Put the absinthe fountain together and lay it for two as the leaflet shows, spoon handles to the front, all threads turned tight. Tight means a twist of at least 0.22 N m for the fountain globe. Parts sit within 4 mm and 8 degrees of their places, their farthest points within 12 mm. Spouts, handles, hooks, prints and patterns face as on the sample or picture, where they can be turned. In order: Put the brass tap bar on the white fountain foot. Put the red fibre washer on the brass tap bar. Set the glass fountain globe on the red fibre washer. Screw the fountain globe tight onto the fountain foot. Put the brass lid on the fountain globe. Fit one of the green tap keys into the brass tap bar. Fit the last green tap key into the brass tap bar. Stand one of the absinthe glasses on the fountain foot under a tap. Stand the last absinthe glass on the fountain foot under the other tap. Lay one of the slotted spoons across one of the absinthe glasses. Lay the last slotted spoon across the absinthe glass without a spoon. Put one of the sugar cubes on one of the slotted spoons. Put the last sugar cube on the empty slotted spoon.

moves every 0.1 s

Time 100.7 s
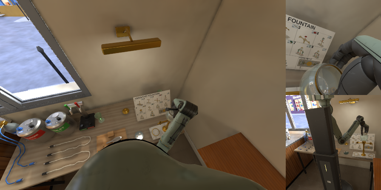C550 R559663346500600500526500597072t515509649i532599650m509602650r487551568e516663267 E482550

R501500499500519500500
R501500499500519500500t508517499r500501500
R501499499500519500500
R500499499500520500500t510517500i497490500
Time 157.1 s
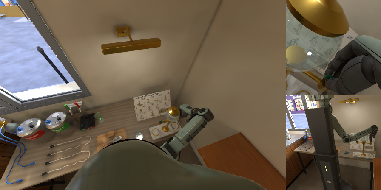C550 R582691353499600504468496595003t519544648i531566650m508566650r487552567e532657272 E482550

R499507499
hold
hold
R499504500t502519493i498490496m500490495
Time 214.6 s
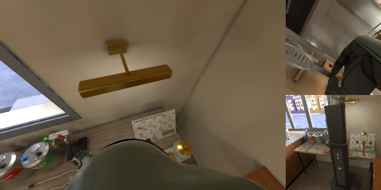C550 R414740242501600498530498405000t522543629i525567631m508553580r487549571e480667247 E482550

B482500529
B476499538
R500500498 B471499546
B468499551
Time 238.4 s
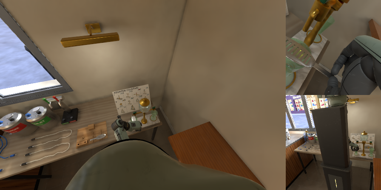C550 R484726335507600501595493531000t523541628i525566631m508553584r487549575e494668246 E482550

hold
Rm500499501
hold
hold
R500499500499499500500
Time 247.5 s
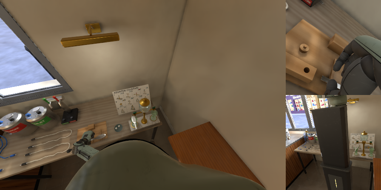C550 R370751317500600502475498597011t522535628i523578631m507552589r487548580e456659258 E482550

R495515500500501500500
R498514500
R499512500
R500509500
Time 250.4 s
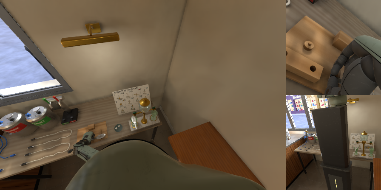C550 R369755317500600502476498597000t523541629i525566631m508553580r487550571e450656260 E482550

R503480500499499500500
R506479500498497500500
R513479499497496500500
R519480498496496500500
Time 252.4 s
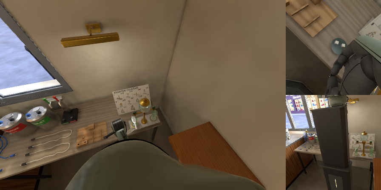C550 R453710310517591461452542577000t523541629i525566631m508554578r487551569e499668237 E482550

R553489505498494495500
R554492507499493495500
R553495509499492495500
R553498511500490495500
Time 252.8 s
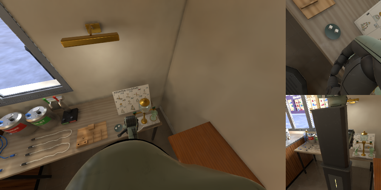C550 R476707313525589463446545571000t523541629i525566631m508554576r487551567e497668235 E482550

R551499515502488496500
R547500517502485497500
R542503518503482498500
R535505518503481500500
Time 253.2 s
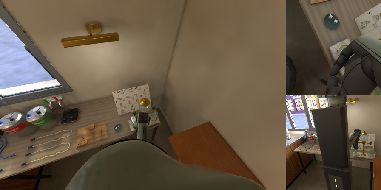C550 R496707320535590474431543558000t523541629i525566631m508554576r487551567e495668239 E482550

R529506517502482501500
R525508515502482502500
R524510514502481503500
R523510513502481503500
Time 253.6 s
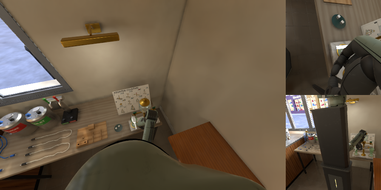C550 R508711327536592487415538537000t523541629i525566631m508554576r487551567e496668246 E482550

R522511513501482503500
R522511514501482503500
R523511516501482504500
R523511518501482504500
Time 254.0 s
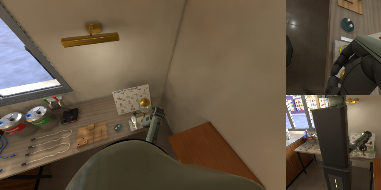C550 R517716335532595498406532512000t523541629i525566631m508554576r487551567e500667256 E482550

R523509522501482503500
R524508527500482503500
R523505531500484503500
R520501533501487502500
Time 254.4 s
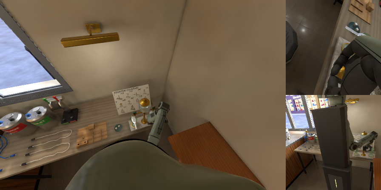C550 R527719347527596506405527488000t523541629i525566631m508554576r487551567e507663271 E482550

R515498529501492500500
R509497522500496499500
R504498513500498500500
hold
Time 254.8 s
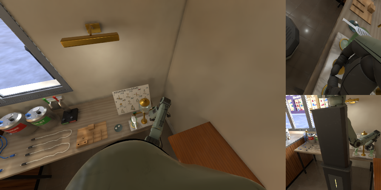C550 R531719356526596507406527482000t523541629i525566631m508554576r487551567e511659282 E482550

hold
R500499499
hold
R501500500501500501500
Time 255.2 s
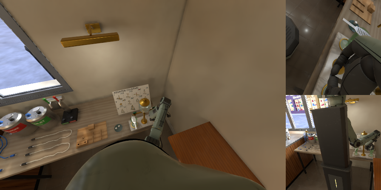C550 R531718356526596508406527482000t523541629i525566631m508554576r487551567e511659282 E482550

R503501500500500504500
R507503499500499508500
R510505499499498511500
R512506498499498513500
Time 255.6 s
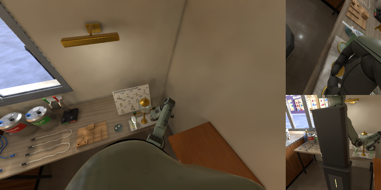C550 R534720355513599507403514480000t523541629i525566631m508554576r487551567e516657285 E482550

R512507499499499513500
R509509499500499511500
R505509499500499507500
R502509499500500503500
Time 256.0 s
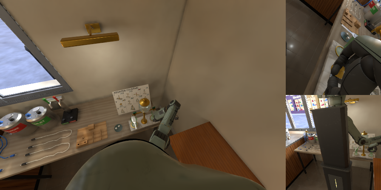C550 R536724355499600507402500478000t523541629i525566631m508554576r487551567e523653289 E482550

R500509500
R500507500500500500500
R500503500
hold
hold
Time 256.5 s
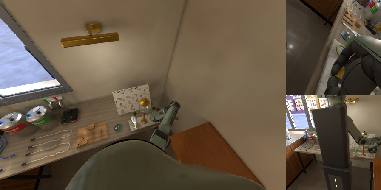C550 R536727355498600507402500479000t523541629i525566631m508554576r487551567e523652290 E482550

hold
Rt501503499i500498499
Rt499500500i500499500
Rt500499500i500501500
hold
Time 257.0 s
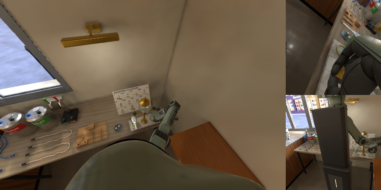C550 R536727355499600507402500479000t522541629i525566631m508554576r487551567e523652290 E482550

Rt500498500i500502500
Ri500502500
Rt500495500i499505500m500500501r500500501
Rt500492501i498510499m500499506r500498506
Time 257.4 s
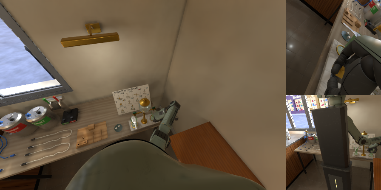C550 R536727355499600507402500479004t522538629i525569631m508554576r487551568e523652290 E482550

Rt500494501m500498509r500499506
Rt500498500m500499509r500499507
Rt500501499m500500507r500499506
Rt500502499r500499505
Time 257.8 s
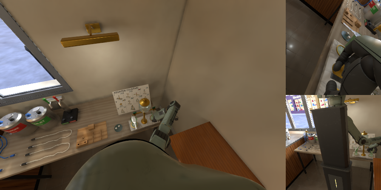C550 R536727355499600507402500479012t522533629i523578630m508552587r487549576e523652290 E482550

hold
hold
R500494500m500500501r500500501
R499488501
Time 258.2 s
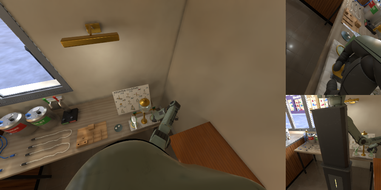C550 R536726355499600507402500478011t522535629i523578630m508552589r487549579e523652290 E482550

R499484500
R498483497
R498486496
R498491496
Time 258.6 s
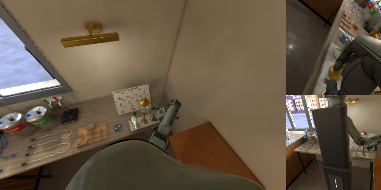C550 R536719354499600507402500479011t522535629i523578630m508552589r487549580e522654288 E482550

hold
R500500499
hold
hold
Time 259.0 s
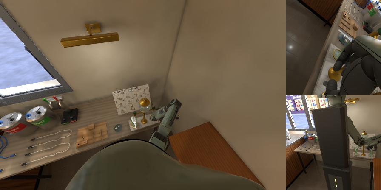C550 R536718353499600507402500478011t522535629i523578630m508552589r487549580e522654287 E482550

hold
Rt501497505i499505507
Rt501485515i497519517
Rt501467520i496536518
Rt498464513i498535509
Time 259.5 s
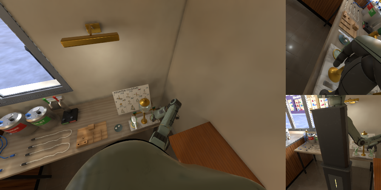C550 R536718353499600507402500478052t523509649i519609651m508552590r487549580e522654287 E482550

Rt497473503i500524499
Rt497486499i501510498
Rt498492498
hold
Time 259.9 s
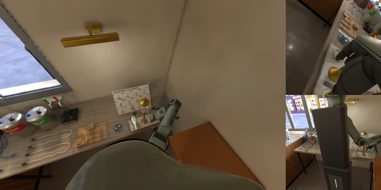C550 R536718353499600507402500478082t520488648i520625648m508552590r487549580e522654287 E482550

hold
R498504495500501500500t500503501i500498501
R495509489500503499500t500507501i500495501
R489510484501507499500t500510501i500492501
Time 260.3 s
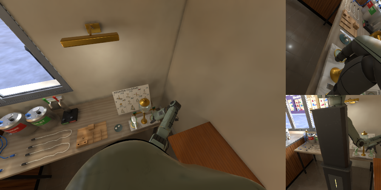C550 R534720350500600507402501482075t519491648i520618650m508552590r487549580e520656284 E482550

R484507482502509499500t500511500i499492500
R479502481503511499500i499494499
R475497483503513498500t500505498i500495498
R471493485503514498500t500503499i500494499
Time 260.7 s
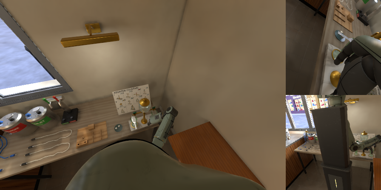C550 R525721343504599511400504500059t519503649i519609650m508552590r487549580e511663270 E482550

R466491486503514499500t500506500i500493500
R460489487502513499500t500509500i500491500
R454487489500513499500t500511500i500490500
R450488492498512501500t500511500i500489500
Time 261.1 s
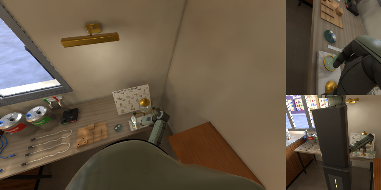C550 R506715337508599511402506521042t519513649i519597650m508552590r487549580e500667253 E482550

R449490495496510503500t500510500i500489500
R449493499495509503500t500510500i500489500
R448497502494509504500t500509500i501490500
R448502504494508505500t500509500i500495500
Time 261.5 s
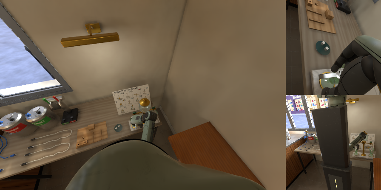C550 R483713336505600502406505534023t519526649i520584650m508552590r487549580e496668246 E482550

R448506506494508506500t500499500
R449509508493508506500t501505499i501492499m500500499r500500499
R451512511493508506500t500501500i500499500m499500500r500499500
R452516513493509506500t500504500i500499500
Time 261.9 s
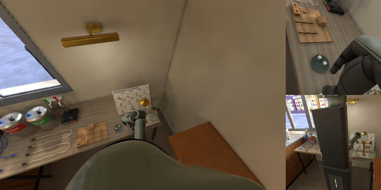C550 R461717339498600490411502546018t520529648i520580650m508552589r487548579e495668249 E482550

R453519514493509507500t500506499i501494499m500500499r500500499
R454520515493511507500t501516496i502484496m500500496r500500497
R455522516492512506500t500499500i500501500m500500501r500500501
R456525515492513506500t500495502i499508502m500500502r500500502
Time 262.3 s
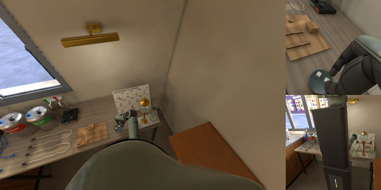C550 R440726345487597479420502560008t520536647i521574649m508552588r487548579e493667258 E482550

R460528514492513505500t499493502
R471531509494511504500
R481532505497509503500
R491526501499505502500
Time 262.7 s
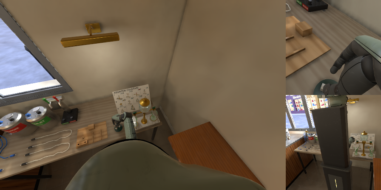C550 R428739348479594473429504571015t520532648i521580650m508552589r487548580e489666264 E482550

R497518499500502501500
R500510500
hold
hold
R500500500
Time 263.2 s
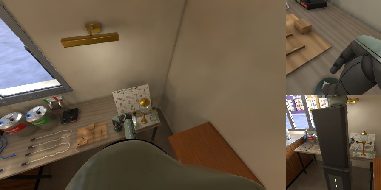C550 R428742348478594474430504571015t519532648i521580650m508552589r487548580e489665265 E482550

hold
R499504500500499500500
R499509500500498500500
R499515500500498500500
